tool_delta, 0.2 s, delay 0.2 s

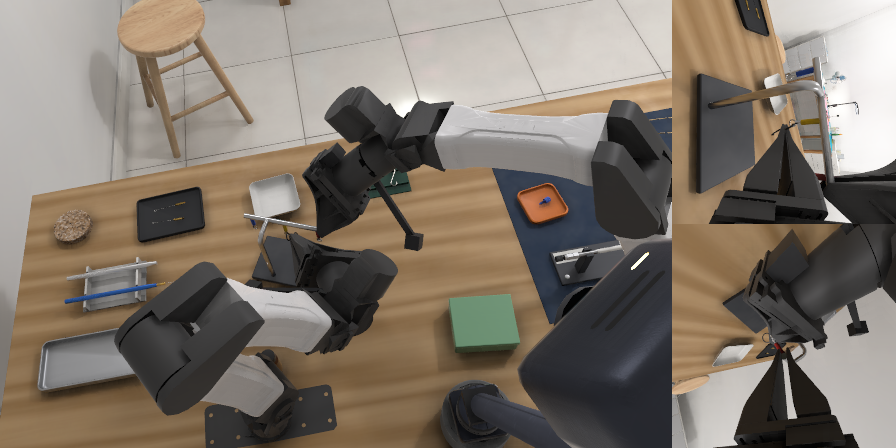R -93 783 473, -75 65 -11, -25 -43 -87, 8. L -149 829 486, -31 34 89, 38 -82 44, 0. Camera 911, -8 85 52, 100 10 0

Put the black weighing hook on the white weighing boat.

R500500500500500500496 L501500499501501500499
